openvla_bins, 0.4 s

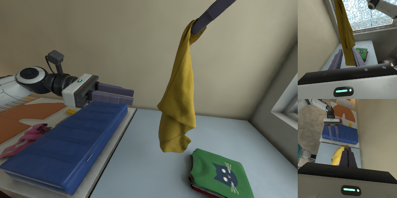R 123 -186 259, -64 43 63, 28 -64 72, 3. L -65 -8 340, 96 17 23, 10 55 -83, 39. Base. Head 10 28. Camera 1346, 0 -88 -47

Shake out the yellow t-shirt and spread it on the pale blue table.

128 128 128 128 128 128 1 128 128 128 128 128 128 79 128 128 128 128 128
